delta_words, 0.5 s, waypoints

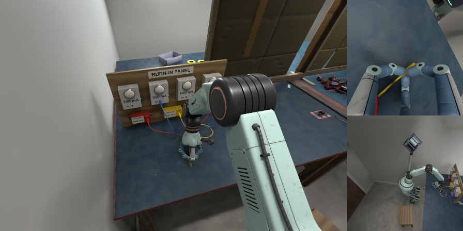R 83 653 388, 0 88 -47, -86 -24 -45, 7, tips 0 -8 133, 11 7 129, -11 7 132. Base. Head -16 43. Camera 1408, 0 68 73, 100 0 0

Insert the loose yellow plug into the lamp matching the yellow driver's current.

R left 1 up 4 near 1 tipaway 1 close 7t500510492i488492494m515491488 B500500500
